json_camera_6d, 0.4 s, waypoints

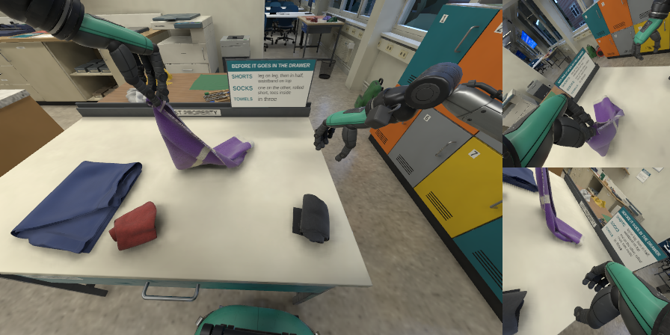R 211 -45 453, 3 69 73, -59 -58 57, 44, tips 15 17 124, 21 76 126, 4 76 126, -13 77 122, -27 79 109. L -190 -144 341, 7 64 76, -56 66 -51, 1, tips 19 -38 125, 22 -55 127, 5 -52 126, -12 -47 122, -28 -49 109. Base. Head 6 36. Camera 1233, -2 -68 -73
{"right": {"position": [0.211, -0.045, 0.453], "rotation": [-0.807, 0.443, -0.391, -0.591, -0.575, 0.566], "gripper": 0.044, "thumb": [0.015, 0.017, 0.124], "index": [0.021, 0.076, 0.126], "middle": [0.004, 0.076, 0.126], "ring": [-0.013, 0.077, 0.122], "little": [-0.027, 0.079, 0.109]}, "left": {"position": [-0.190, -0.144, 0.341], "rotation": [0.828, 0.392, -0.402, -0.558, 0.657, -0.507], "gripper": 0.001, "thumb": [0.019, -0.038, 0.125], "index": [0.022, -0.055, 0.127], "middle": [0.005, -0.052, 0.126], "ring": [-0.012, -0.047, 0.122], "little": [-0.028, -0.049, 0.109]}, "base": [0.000, 0.000, 0.000], "head": [0.099, 0.620]}

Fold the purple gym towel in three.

{"right": {"position": [0.211, -0.048, 0.451], "rotation": [-0.816, 0.415, -0.403, -0.578, -0.584, 0.570], "gripper": 0.044, "thumb": [0.015, 0.017, 0.124], "index": [0.021, 0.076, 0.126], "middle": [0.004, 0.076, 0.126], "ring": [-0.013, 0.077, 0.122], "little": [-0.027, 0.079, 0.109]}, "left": {"position": [-0.190, -0.150, 0.335], "rotation": [0.814, 0.411, -0.410, -0.577, 0.653, -0.490], "gripper": 0.000, "thumb": [0.021, -0.077, 0.103], "index": [0.019, -0.030, 0.114], "middle": [0.005, -0.040, 0.119], "ring": [-0.012, -0.047, 0.122], "little": [-0.028, -0.049, 0.109]}, "base": [0.000, 0.000, -0.001], "head": [0.097, 0.621]}
